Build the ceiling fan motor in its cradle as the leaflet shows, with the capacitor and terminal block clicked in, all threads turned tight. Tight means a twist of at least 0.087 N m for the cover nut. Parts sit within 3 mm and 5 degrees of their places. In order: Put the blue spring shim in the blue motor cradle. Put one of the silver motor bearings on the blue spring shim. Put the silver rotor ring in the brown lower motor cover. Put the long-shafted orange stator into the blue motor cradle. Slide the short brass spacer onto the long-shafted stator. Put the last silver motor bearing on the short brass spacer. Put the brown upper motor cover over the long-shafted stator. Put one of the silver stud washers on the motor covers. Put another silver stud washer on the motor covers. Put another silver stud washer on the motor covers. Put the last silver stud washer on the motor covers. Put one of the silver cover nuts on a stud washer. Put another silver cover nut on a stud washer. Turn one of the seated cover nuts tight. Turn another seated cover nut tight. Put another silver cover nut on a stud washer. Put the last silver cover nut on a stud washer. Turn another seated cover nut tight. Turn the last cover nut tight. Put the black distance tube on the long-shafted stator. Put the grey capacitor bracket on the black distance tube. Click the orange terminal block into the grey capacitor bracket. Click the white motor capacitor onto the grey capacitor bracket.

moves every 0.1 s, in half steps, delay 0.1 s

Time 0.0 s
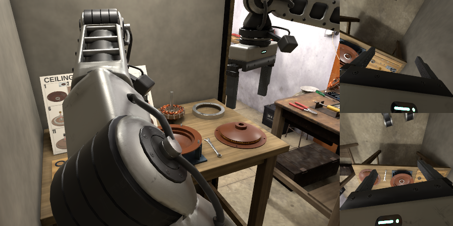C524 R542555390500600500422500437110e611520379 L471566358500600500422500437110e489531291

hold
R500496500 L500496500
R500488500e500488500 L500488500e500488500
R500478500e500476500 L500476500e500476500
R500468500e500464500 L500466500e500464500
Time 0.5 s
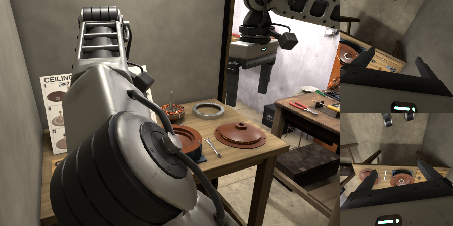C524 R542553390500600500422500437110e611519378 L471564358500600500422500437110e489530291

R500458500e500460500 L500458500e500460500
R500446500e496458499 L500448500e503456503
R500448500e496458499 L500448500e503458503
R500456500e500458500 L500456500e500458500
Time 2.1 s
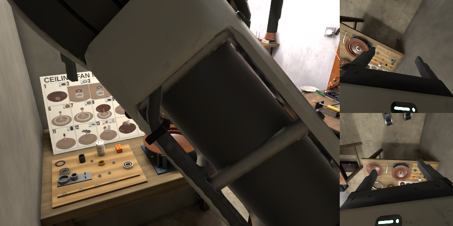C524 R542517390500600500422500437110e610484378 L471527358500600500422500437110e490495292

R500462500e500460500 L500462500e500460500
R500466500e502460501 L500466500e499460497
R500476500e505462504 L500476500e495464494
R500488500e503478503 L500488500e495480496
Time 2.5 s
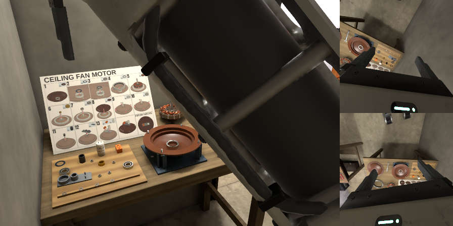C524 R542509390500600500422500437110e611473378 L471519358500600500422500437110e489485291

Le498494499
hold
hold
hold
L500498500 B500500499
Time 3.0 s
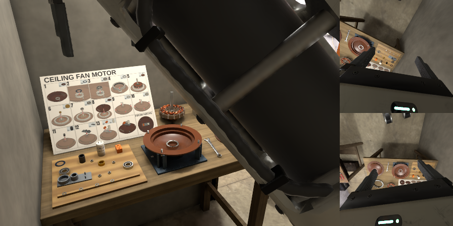C524 R542508390500600500422500437110e611473379 L471519358500600500422500437110e489484291

B498500490
B494500474
B490500458
L504498501 B487501445
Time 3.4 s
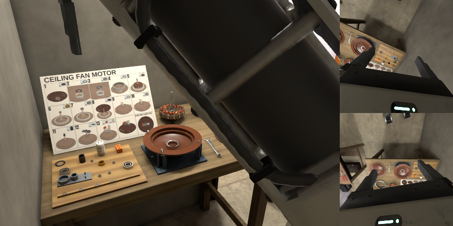C524 R550508391501600500418500442110e618473375 L476519364500600500418500442110e490484296

R504498501 B485501436
L502500501 B484501431
B485501432
L502498501 B486501438
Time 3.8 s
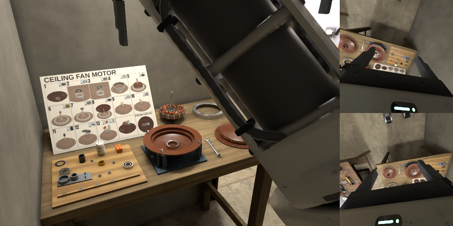C524 R570508392500600500409500457110e631473366 L493519378500600500410500457110e493484307

B488501448
B491500461
R498500499 L496500499 B495500478
B501500493
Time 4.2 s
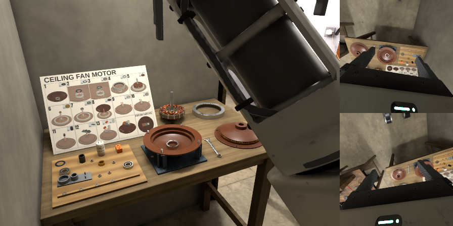C524 R586508390500600500404500471110e644473354 L508518387500600500404500471110e499484318

R496500501 L494502498 B509500501
L496502501 B520500501
B530500500
B540500500
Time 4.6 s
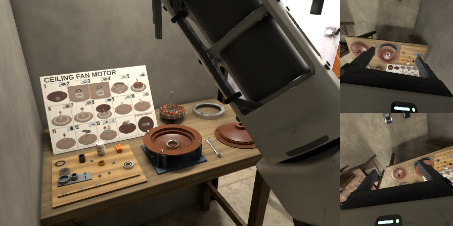C524 R584508394500600500404500471110e644473357 L506518392500600500404500471110e498484322

B549500500
B556500499
B561500499
B565500500
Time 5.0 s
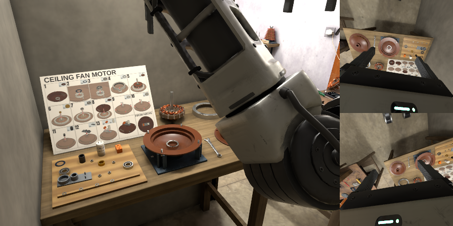C524 R578508416500600500404500471110e638473376 L499519413500600500404500471110e492484342

B567500500
B568500500
B566500500
B563500500
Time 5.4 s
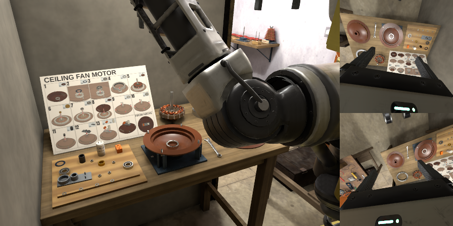C524 R569508447500600500404500471110e628473411 L490519445500600500404500471110e481484376

B558500499
B552500499
B544500500
B535500500
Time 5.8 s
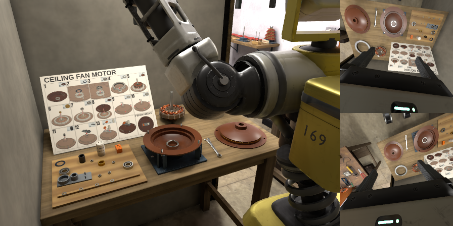C524 R563508467500600499404500471110e622473428 L484519465500600500404500471110e476484394

L501498496 B525500500
B514500500
B505500503
B503500513
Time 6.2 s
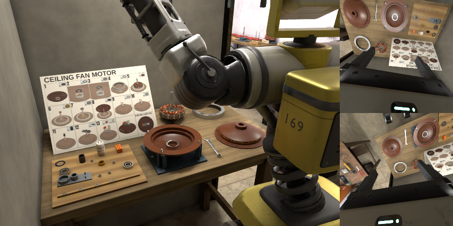C524 R560508476500600499404500471110e619473439 L481519474500600500404500471110e473484405

B507500529
R496502501 L496502501 B513500545
B518501558
B520501565
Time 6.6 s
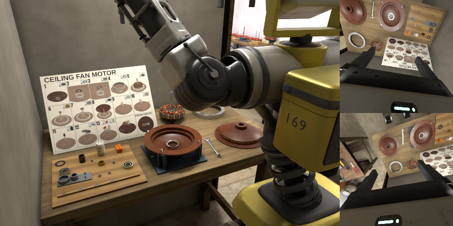C524 R549508478500600500408500462110e613473446 L471519468500600500408500462110e470484400

R498498499 L499500497 B520501567
B518501564
B516501556
B512501543
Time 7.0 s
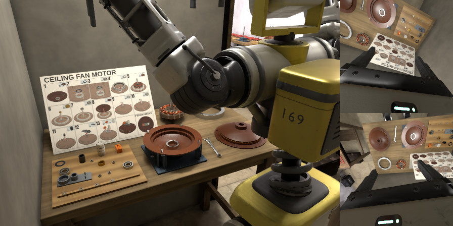C524 R526508480500600500417500445110e595473461 L451519454500600500417500445110e464484387

L502498501 B508500527
L504498501 B503500511
R504500501 L505498504
R504500501
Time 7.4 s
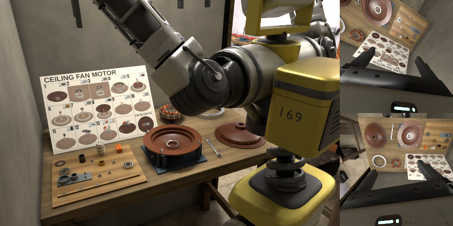C524 R518508479501600500421500439110e586473466 L445519449500600500421500439110e462484381

hold
hold
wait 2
R505508516e507508517 L490514497500496500496e487510494
R513522533e514518536 L479532493500490500490e474522488
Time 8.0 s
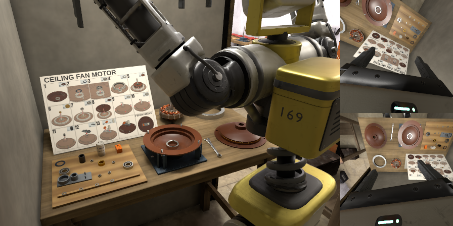C524 R518508479500600500421500439110e586473466 L446519449500600500421500439110e462484382

R519548554e525524548 L468564490500484500500
R523570566e531536560 L460590487500480500493
R526580571 L457602484500480500500e451550474
R527582574 L457604484500480500494e451558476
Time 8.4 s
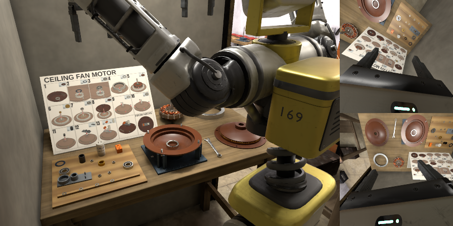C524 R523520491500600500421500439110e593480479 L438534447500600500429500429093e453493377

R527582574e530544551 L457602484500480500500e456560480
R528582572e527552555 L457602484500480500493e461558484
R526582571e525552548 L458602487500478500500e469554486
R526582571e524556545 L456602486500478500494e471558487
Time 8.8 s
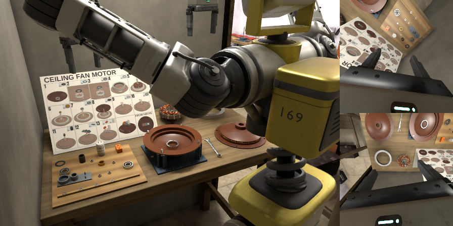C524 R529538507500600499421500439110e599490490 L429556443500600500441500420080e444505373

R526580571502500501500 L457602484500480500500
R525578569 L459602485500480500493
R522564557e512546527 L459602485500480500500
R515544540e510540522 L457602484502480501494
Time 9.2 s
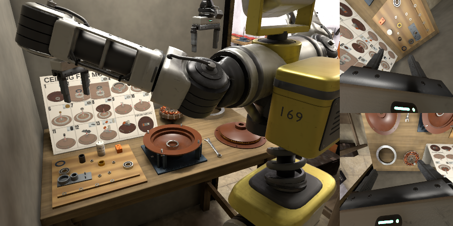C524 R534553520500600500421500439110e601498496 L421576441500600499452500412067e440514372

R508522521 L455602484502478501500
L457600484500478500494
L457602484500480500500
L458602487499480502493
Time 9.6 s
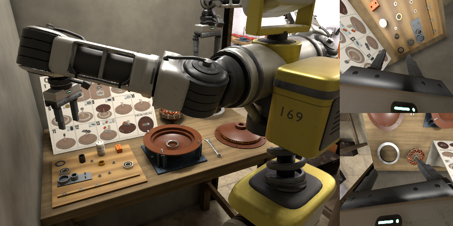C524 R536559526500600500421500439110e603504499 L412598437501600500467500406055e438524373

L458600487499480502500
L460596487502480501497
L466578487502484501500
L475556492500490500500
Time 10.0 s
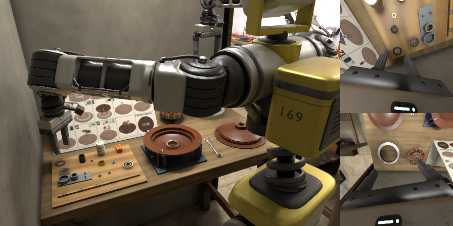C524 R536559526500600500421500439110e603504499 L403620434500600500481500402045e437536378

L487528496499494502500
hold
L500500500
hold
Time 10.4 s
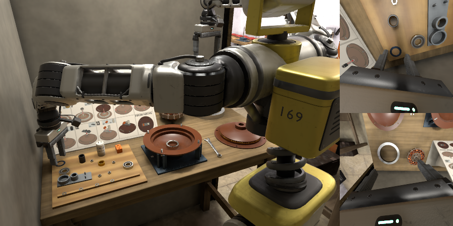C524 R536559526500600500421500439110e603504499 L399627433500600500487500401045e438541381

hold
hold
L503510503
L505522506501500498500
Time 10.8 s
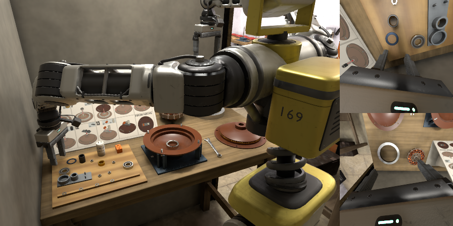C524 R536559526500600500421500439110e603504499 L399627433500600500487500401045e438541381

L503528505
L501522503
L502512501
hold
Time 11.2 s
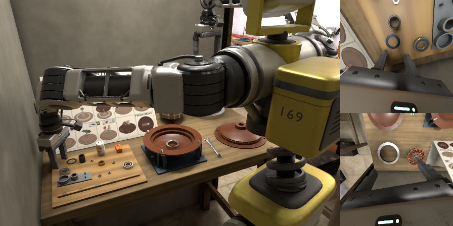C524 R536559526500600500421500439110e603504499 L400632434500600500487500401045e439544383

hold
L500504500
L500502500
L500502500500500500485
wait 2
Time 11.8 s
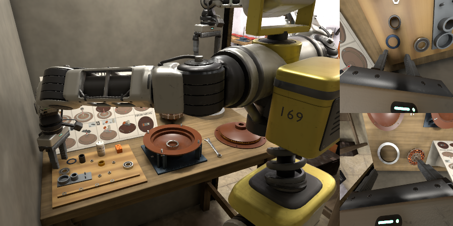C524 R536559526500600500421500439110e603504499 L400632434500600500487500401037e439544383

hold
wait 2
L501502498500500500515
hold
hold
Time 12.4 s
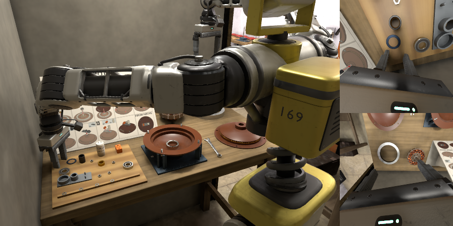C524 R536559526500600500421500439110e603504499 L400632434500600500487500401045e439544383

L500502500
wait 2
L500490500
L500480500
L502474501
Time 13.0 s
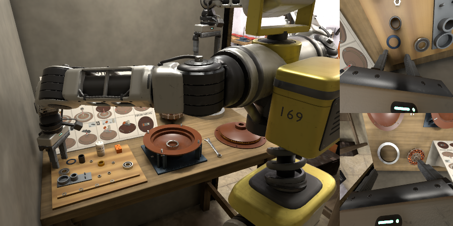C524 R536559526500600500421500439110e603504499 L400631434500600500487500401045e439544382

L502478501
L500488500
hold
hold
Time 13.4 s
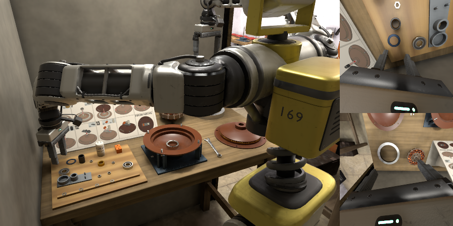C524 R536559526500600500421500439110e603504499 L400627434500600500487500401045e438541381

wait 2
L515494505
L531490510
L538496512
L537506510e499500489
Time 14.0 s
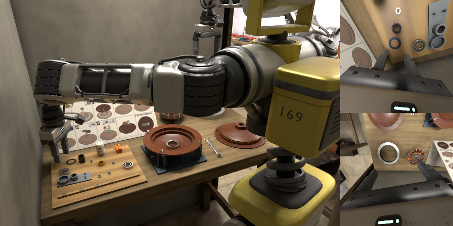C524 R536559526500600500421500439110e603504499 L403626435500600500487500401045e438539380

L523508505
L508504502
R500500500
hold
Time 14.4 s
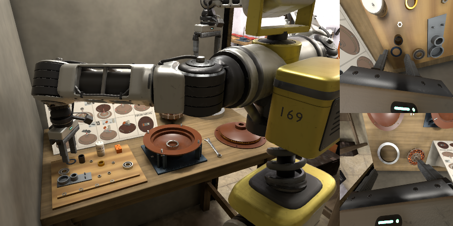C524 R536559526500600500421500439110e603504499 L408627436500600500487500401045e438539379

hold
L502512501
L502524501
L502526501
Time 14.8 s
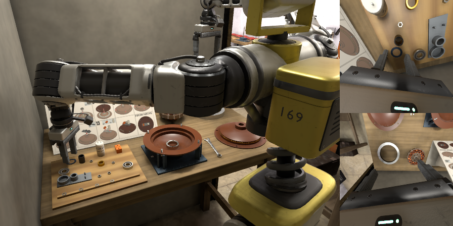C524 R536559526500600500421500439110e603504499 L408628436500600500487500401045e438540379

L500520500
L500512500
hold
hold
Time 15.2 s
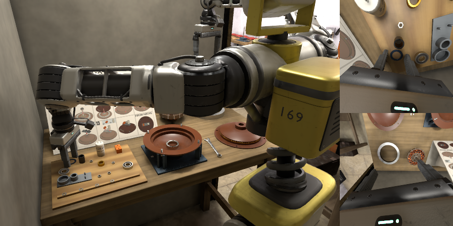C524 R536559526500600500421500439110e603504499 L408632436500600500487500401045e438542380

L500502500500502500485
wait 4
L500502500
hold
hold
L504478501
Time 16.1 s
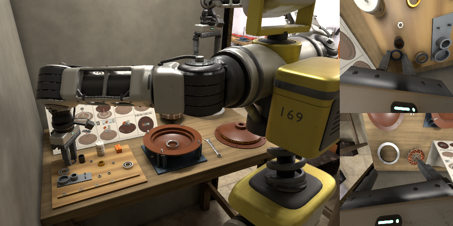C524 R536559526500600500421500439110e603504499 L408632436500600500486500401032e438542380

L512450502
L534430504
L558428508
L578436512
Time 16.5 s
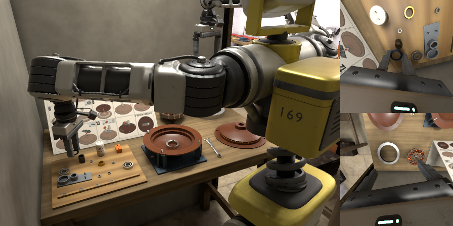C524 R536559526500600500421500439110e603504499 L414621437500600500486500401032e437537377

L590452514
L598468516e504468501
L601480517e505474512
L603488518e505482518
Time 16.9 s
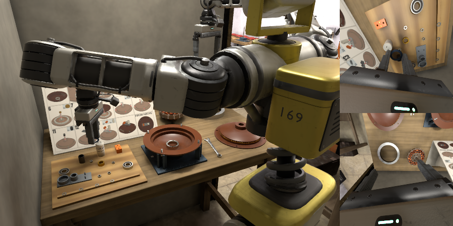C524 R536559526500600500421500439110e603504499 L433612440500600500486500401032e437529374

L604494516e506486527
L606498517e508488534
L606500517e511490543
L603502518e514490548
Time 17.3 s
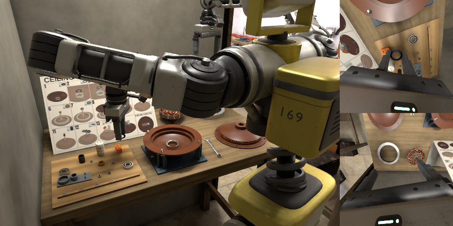C524 R536559526500600500421500439110e603504499 L459610444500600500486500401032e439525382

L603504518e518492556
L604506516501498498500
L604510516
L602516515
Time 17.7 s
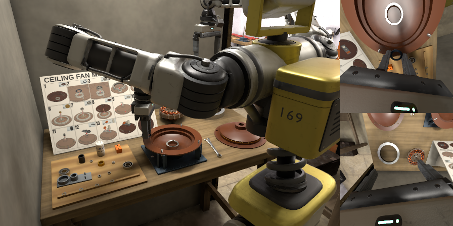C524 R536559526500600500421500439110e603504499 L478611447500600500487500401032e443524391

L596522515
L577520514
L554518509
L526510504
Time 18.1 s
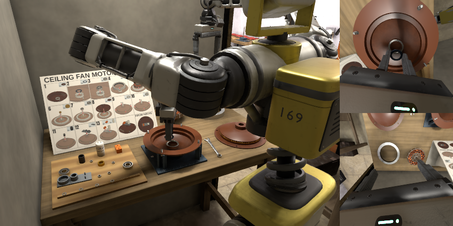C524 R536559526500600500421500439110e603504499 L497615450500600500487500401032e450526406

hold
hold
hold
L500500500
hold
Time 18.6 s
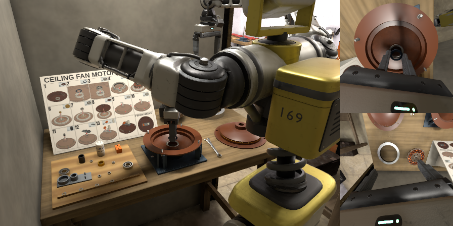C524 R536559526500600500421500439110e603504499 L499616451500600500487500401032e451527408

hold
L498514499e503504505
L497528501e505512510
L497530501
L500522500
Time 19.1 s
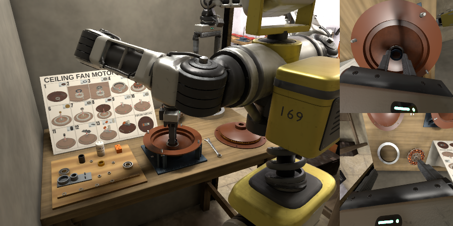C524 R536559526500600500421500439110e603504499 L499620451500600500487500401032e452528409

L500512500
hold
hold
hold
L500502500500502500508
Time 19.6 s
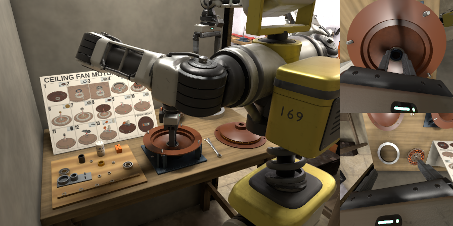C524 R536559526500600500421500439110e603504499 L499622451500600500487500401032e452530410

hold
hold
hold
hold
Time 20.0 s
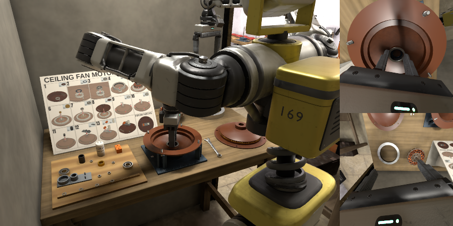C524 R536559526500600500421500439110e603504499 L499622451500600500486500401040e452530410

hold
L497476497
L488452492500498500503
L462444480500498500503
L436452463500500500500
